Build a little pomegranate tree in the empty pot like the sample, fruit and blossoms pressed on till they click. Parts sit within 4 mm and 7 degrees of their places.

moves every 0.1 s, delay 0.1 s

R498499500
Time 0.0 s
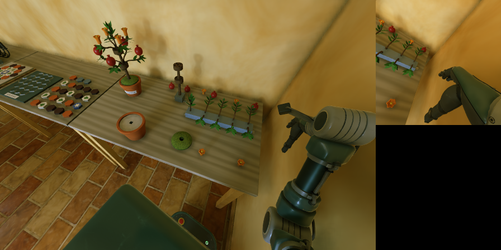C552 R591602316500600499556501583096t515488623i521606624m504606625r487607622l472604602e568620250

hold
Ri501500500r500489501l500498501
R499500499i502500500m501500500r500458494l502476507
Ri502500500m502500500r502437467l506446496
Rm502500500r503450448l507439468
Rl505462455
Rl501489465
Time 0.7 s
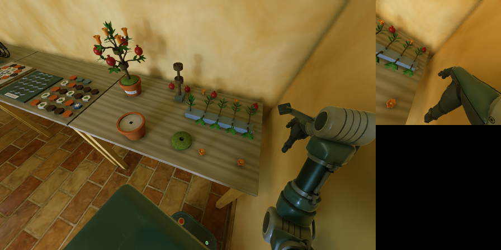C552 R592603316500600499556501583096t515488623i523605624m506606625r489543590l477549597e568620249

Rl500500486
Ri500498501r500501495l500501494
R489503506t500506501i500491501m500494500e503500497
R473509514t500511501i500486501m500488500e509499494
R457516523t500512501i501488500m500488500e513497494
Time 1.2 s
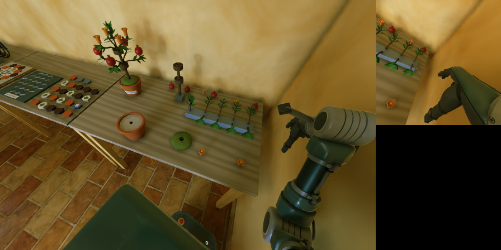C552 R591603316500600499556501583096t515488623i523604625m506606625r490540568l478538561e569620249

R448520529t500513500i501490500m500488500e515493499
R443522532t500512500i500489500m500488500e514489506
R441523532t500511500i500496500m500489500e513485513
R442523531t500506500i500496500m500495500e511481519
R444522530t500501500i500499500m500499500e509477524
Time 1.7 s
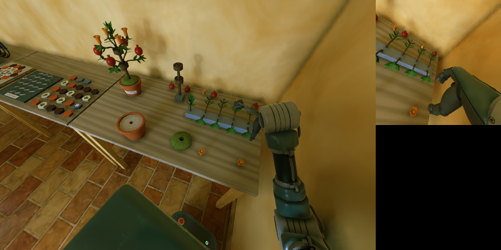C552 R566613331500600499556501583060t515509624i524583626m506585625r490540566l478539560e575616251

R500501499500500501500t500509499i500493499m500496499r500500498l500501498
Rt501518498i499490499m500491498r500500497l501500497
Rt502524496i499488499m500488498r500500497l501501497
Rt501519496m500490498r500500497l501501497
Rt500510498m500495499r500500497
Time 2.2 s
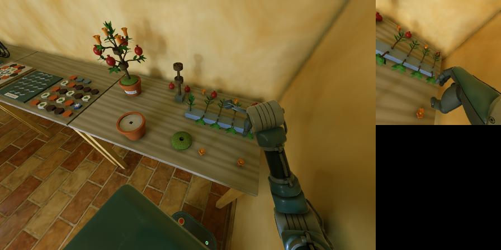C552 R563615333500600499556501583032t516527623i523573625m506575624r490540564l479539557e575615252

Rt498483503i501506501m500505502r500500502l500500502
Rt499476504i501512501m500511503r500500502
Rm500510502 B503504506
Rr500500502l500500502 B510511519
Rt500497500 B520521535
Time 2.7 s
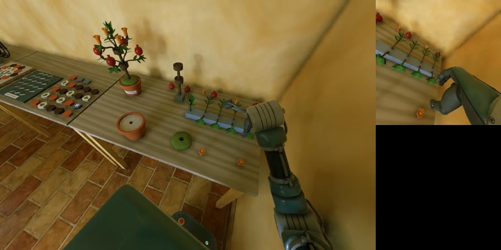C552 R562614333500600499556501583049t515515624i524580625m506579625r490540564l479540558e575615252

Rl500499501 B528530551
B535538562
B539543571
R499499499500500499500 B542546576
R499499498 B542547578
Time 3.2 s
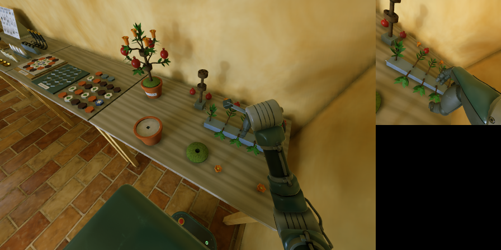C552 R562615333500600499556501583054t515513624i524581625m506581625r490540566l479539560e573615258

B540546576
B537543570
B532537560
B526528547
B518519533
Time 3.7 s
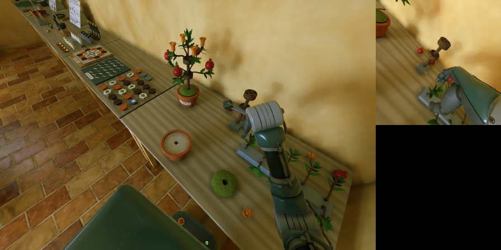C552 R562614332501600499556501583054t515512624i524581625m506581625r490540566l479539560e574615255

B509509517
hold
hold
hold
hold
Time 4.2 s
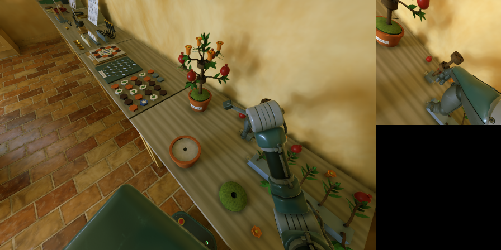C552 R562614332501600499556500583054t515512624i524581625m506581625r490540566l479539560e575615251

hold
hold
hold
hold
hold
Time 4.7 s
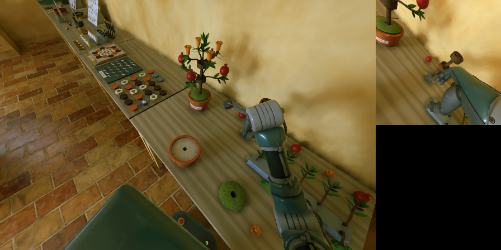C552 R563614333500600499556501583054t515512624i524581625m506581625r490540566l479539560e575615251

hold
R495506492500497500500e508501491
R492513483500494500500e516502480
R490521474499486501500e518506467
R489525470498479501500e516509460
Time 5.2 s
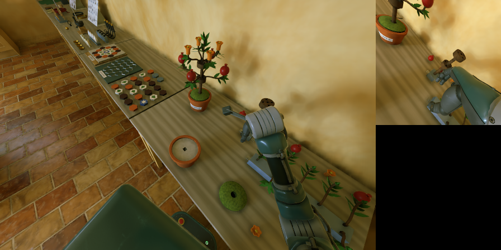C552 R561618328501600499551500586054t515512624i524581625m506581625r490540566l479539560e578615248

R487528467497474501500
R486529466497473501500
R486529466498472501500
R487529466498472501500
R487529466497472501500
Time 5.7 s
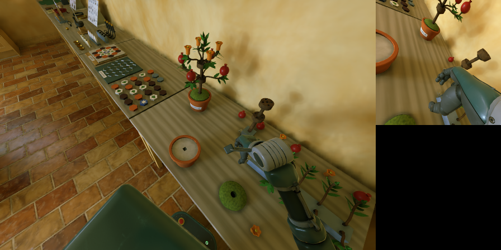C552 R555632312501600495508505600054t515512624i524581625m506581625r490540566l479539560e586619226

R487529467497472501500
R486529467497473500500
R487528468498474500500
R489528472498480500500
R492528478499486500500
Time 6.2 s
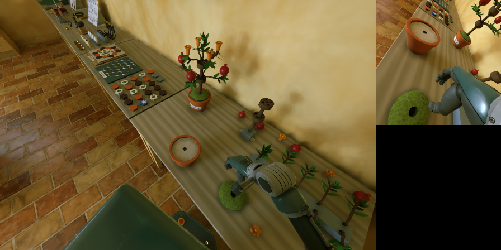C552 R549647296504600491462509592054t515512624i524581625m506581625r490540566l479539560e592616208

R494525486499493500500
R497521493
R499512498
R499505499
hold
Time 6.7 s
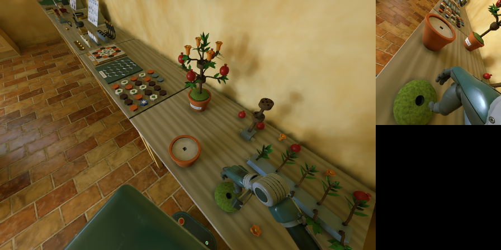C552 R548657291504599490454511588054t515512624i524581625m506581625r490540566l479539560e592615201

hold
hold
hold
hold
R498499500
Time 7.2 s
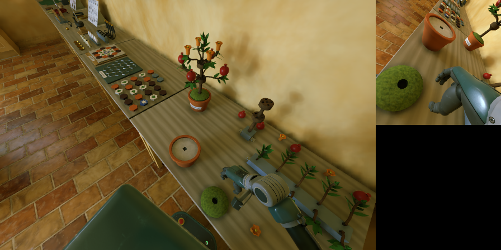C552 R548657290504599490454511588054t515512624i524581625m506581625r490540566l479539560e592615201

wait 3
R495491497501496499500
R491484494501490499500
R486484490500480500500
R483491487499470500500
R480495486500463500500
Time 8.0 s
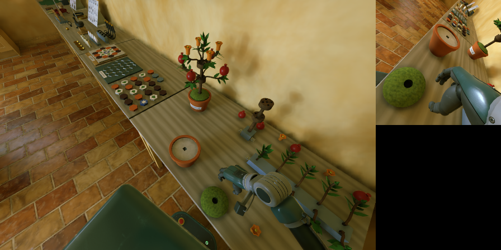C552 R545652288506599492442510581054t515512624i524581625m506581625r490540566l479539560e594613203

R479497485500461500500
R478498484500461500500
R478498484500461500500
R478499484500461500500
R479500484500461500500
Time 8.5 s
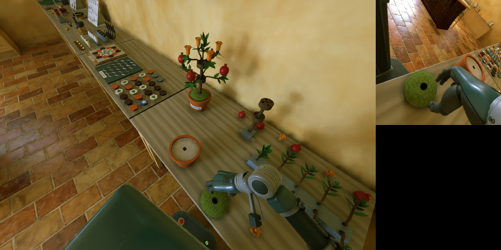C552 R535650281510599498405511528054t515512624i524581625m506581625r490540566l479539560e598610212

R479500484499462500500
R480500485499463500500
R481504486500468500500
R483508487500475500500
R488514490500486500500
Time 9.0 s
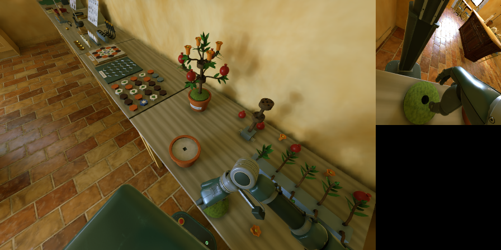C552 R525651273510599504409511461054t515512624i524581625m506581625r490540566l479539560e596611225

R493517495
R497513498
hold
hold
hold
R500509500
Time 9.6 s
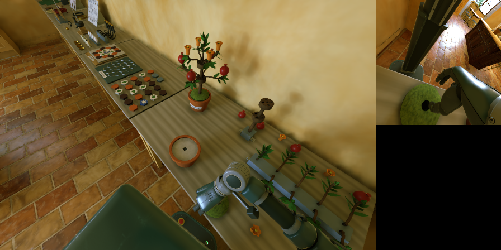C552 R522657271509599505412510454054t515512624i524581625m506581625r490540566l479539560e593613226

R500519500
R500523500
R499519500
R499513500
R499509500500500500500
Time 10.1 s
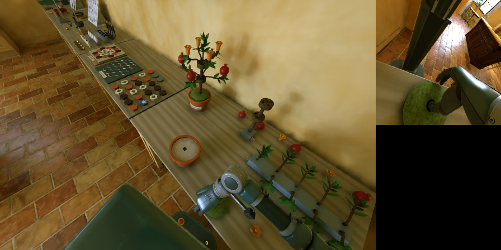C552 R523664271509599505412510454054t515512624i524581625m506581625r490540566l479539560e592614224

hold
R498502500
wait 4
R499501500
hold
hold
Rt500503500i500497500m500497500
Rt500505500i500495500m500495500
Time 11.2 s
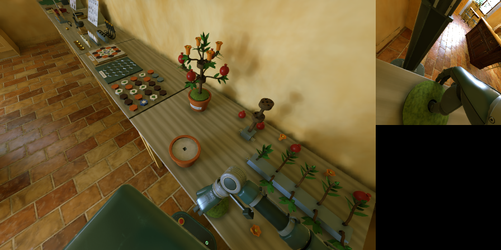C552 R523667271509599505412510454054t515513624i524581625m506581625r490540566l479539560e592615224

Rt500505500i500495500
Rt500504500i500499500m500495500
Rt500504500m500495500
Rt500499500m501500500
Rt500505499i500496499m500498499r500500499l500500499
Rt500511498i499493499m500496499r500500497l501500497
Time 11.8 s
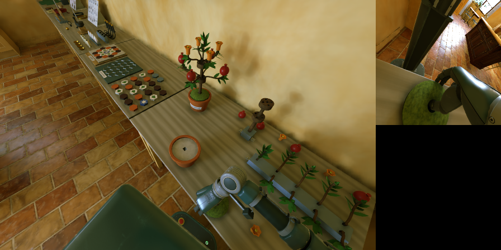C552 R523667271509599505412510454046t515516624i524579626m506576625r490540566l479539560e592615224

Rt501514498i499491499m500494499
R499499500t500512498r500500497l501501497
R500496500t500512498i499491499m500492498r500500497l501501497
R500489500
R499484499r500500497l500500498
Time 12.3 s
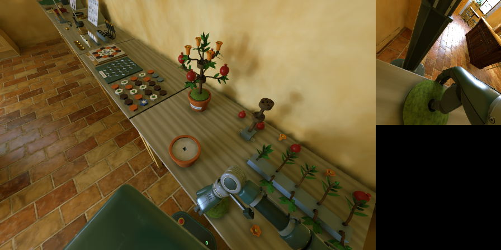C552 R523667271509599505412510454042t516520624i524577625m506576625r490540562l479540555e592615224

R498487499l500500498
Rr499501497l500500498
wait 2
Ri500494499r500501499l500501499
R498498501
R496490503
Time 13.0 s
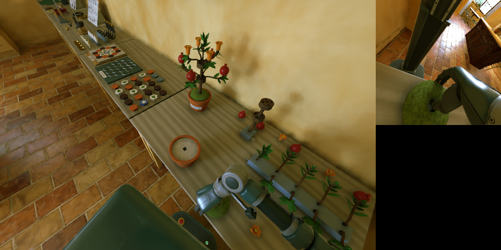C552 R523662271509599505412510454042t515519624i524577625m506576625r490541557l479540552e593614225

R492479507r500501499l500501499
R483469516500499500500
R475464526499497501500
R470462534499496501500
R471463539499495501500
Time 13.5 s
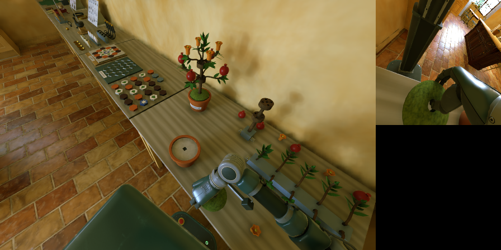C552 R517651277508600505413509452042t515519624i524577625m506576625r490542556l478542551e589613236

R472465543499495501500e478483556
R474469547499495502500e478476555
R475473550499496502500e475475551
R475477551500496502500
R473482551500495502500e469473544
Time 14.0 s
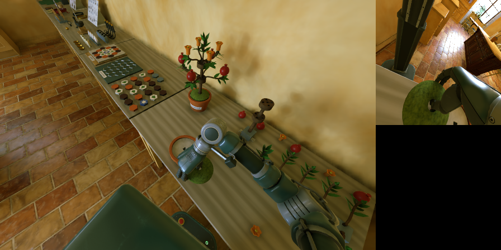C552 R504635299505600503417506445042t515519624i524577625m506576625r490542556l478542551e577605263

R473488548500495501500e472463543
R476500541500497501500e478462536
R482511531e483470525
R490519517e491482514
R496518506501500500500e497490507
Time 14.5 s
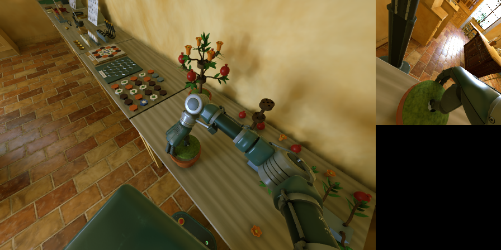C552 R493631320503600502420503440042t515519624i524577625m506576625r490542556l478542551e565589281

R500512500e500497502
R500504499e500499500
hold
hold
hold
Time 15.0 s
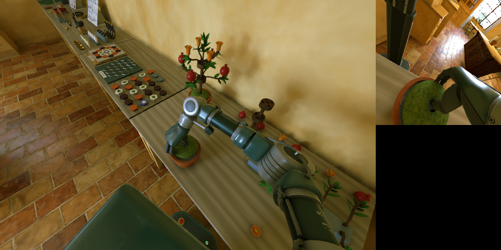C552 R491637323503600502420503440042t515519624i524577625m506576625r490542556l478542551e563586283

hold
hold
R500500498
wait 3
R499501497
R498504496501500500500
R498505496
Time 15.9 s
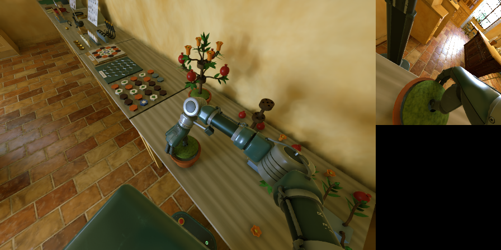C552 R491637323502600502420503440042t515519624i524577625m506576625r490542556l478542551e564587283

R499505498
R500506499
R500507499
R500506499
R499504499
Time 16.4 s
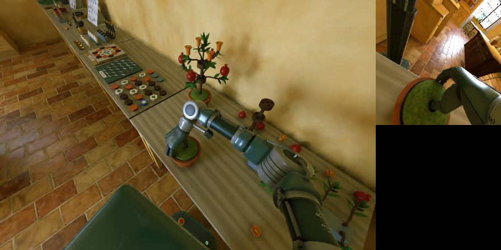C552 R491640322502600503420504440042t515519624i524577625m506576625r490542556l478542551e564589282

hold
hold
R500502500t502513498r500501500
hold
hold
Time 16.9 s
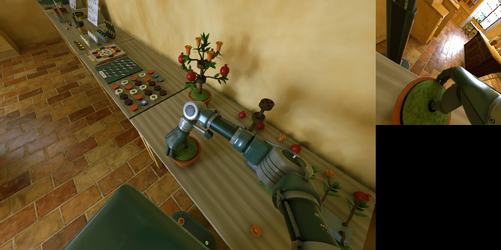C552 R491641322502600503420503440042t516519624i524576625m506575625r490543556l478542551e564589282

R499500499500500500500
hold
hold
hold
hold
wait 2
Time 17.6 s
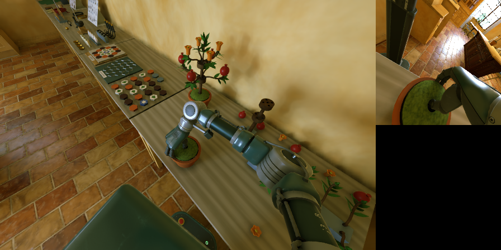C552 R490641322502600503420503440042t516519624i524576625m506575625r490543556l478542551e564589282

hold
Rt500509499i499496500m499495499
Rt500503500i500499500m500498500
Rt500499500i500501500m500501500
Rt500499500i500502500m500502500
Rt500499500i500502500m500502500
Rt500498500i500503500m500503500
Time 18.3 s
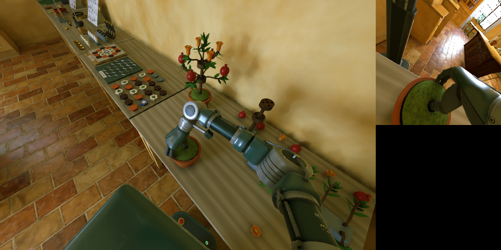C552 R491641322502600503420503440046t516517624i524577625m506577625r490543556l478542551e564589282

Rt500493500i500507500m500506500r500499502l500499501
Rt500488500i500515500m500512500r500497503l500499504
Rt499486500i500520500m500517500r500498506l500499503
Ri500513500m500517500r500499505l501499505
Ri500501500m500509500r500499504l500500503
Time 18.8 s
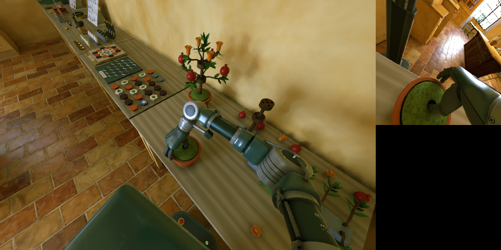C552 R490641322502600503420503440075t516504625i524596625m506592625r490540561l478540554e564589282

Rt500496500m500499500r500499503l500500503
R501497500r500500502
R502488500t499496499r500500502l500500502
R507478502501501500500t499495499l501499502e510482505
R519470508501504500500t499495499m500499500r500500501e520474504
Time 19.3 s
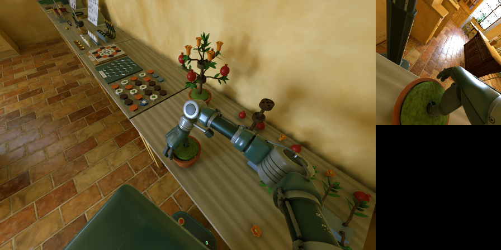C552 R491639322502600503420503440077t516502625i524594625m506594625r490540565l478540558e564588282

R533467513500509500500e526479498
R542470517499515500500e528489491
R546476518499519500500t501498500e530492487
R546478518500522500500t500501500e531490486
R545478518500523500500t500502500e530489485
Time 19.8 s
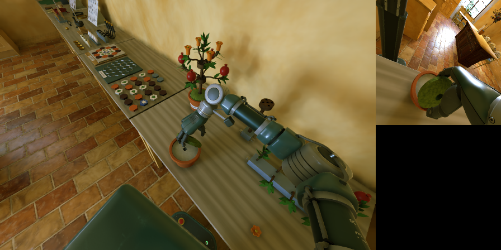C552 R509624330502600502409503459081t515498624i524594625m506593625r490540566l479539559e576580280

R544477518500523501500e527488486
R544477519500522501500
R544478519499522500500
R544478519499522500500
R544478519500522500500
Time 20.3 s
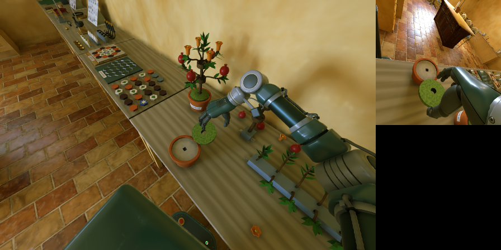C552 R529613338502600501400502494079t515500624i524594625m506593625r490540566l479539559e590574272

R544478519500522500500
R544477519500523500500
R544478519500523500500e512484492
R544479519501522500500e511483493
R544479519500522500500e508484494
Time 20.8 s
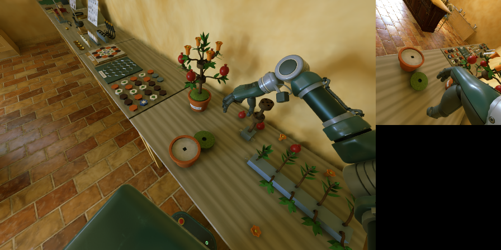C552 R555601349501600500407501536079t515500624i524594625m506593625r490540566l479539559e597568267

R545480519500522500500e505486497
R545481519500522500500e503486499
R546484519501521500500e501488502
R544488519501519500500e498489504
R540498517501513500500e494492508
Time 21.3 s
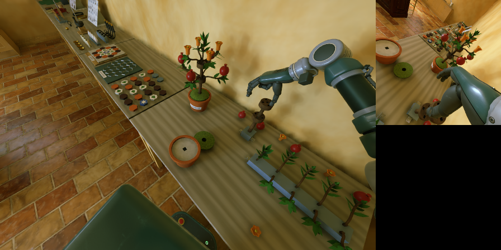C552 R576593358500600499425500566079t515500624i524594625m506593625r490540566l479539559e600560265

R532507514500507499500
R519514509500503499500
R507515504
R500511500
hold
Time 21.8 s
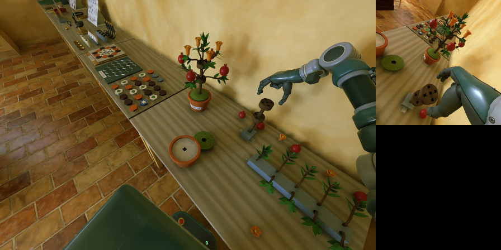C552 R590597364500600499434500575079t515500624i524594625m506593625r490540566l479539559e597559268

R498500498
hold
R498500499
R497504498
R496512496
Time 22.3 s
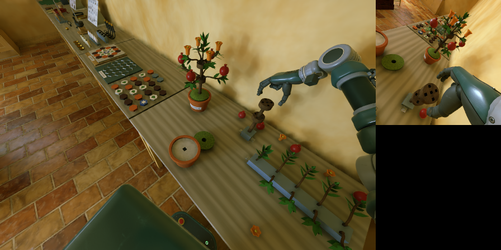C552 R590598364500600500434500575079t515500624i524594625m506593625r490540566l479539559e597560268

R497517495
R498516496500501500500
R499512498
R498509499
R498505500
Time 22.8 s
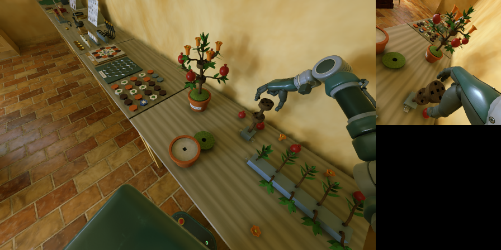C552 R590604363500600500435500576079t515500624i524594625m506593625r490540566l479539559e599564266

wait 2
R498499499
hold
Rt500505500i500496500m500497500
Rt500507500i500495500m500495500
Rt500507500i500495500m500495500
Rt500506500i500495500m500495500
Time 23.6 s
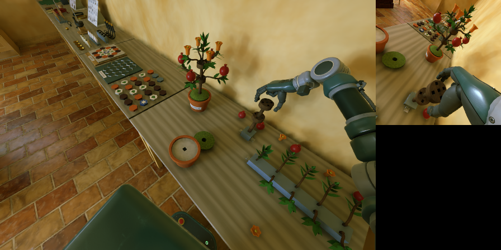C552 R590606363500600500434500576072t515504624i524591625m506591625r490540566l479539559e598565266

Rt500506500i500495500m500495500
Rt500505500i500495500m500495500
Rt500505500i500495500m500495500
Rt500504500i500495500m500495500
Rt500499500i500495500m500495500
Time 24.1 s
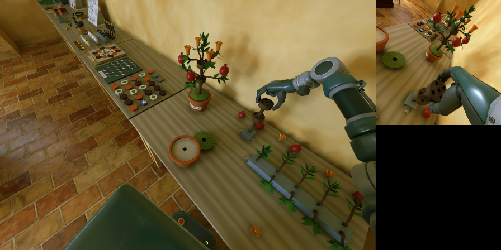C552 R590606363500600500434500576058t515511624i524584625m506584625r490540566l479539559e598565266

Rt500501500i500499500m500499500
Rt501509500i499498500m500498500r500501499l500500499
Rt501517499i499495500m500496499r500500497l500500497
Rt501519498i499493499m500493498
R498498499t501517498i499491499m500492498r500500497l501500497
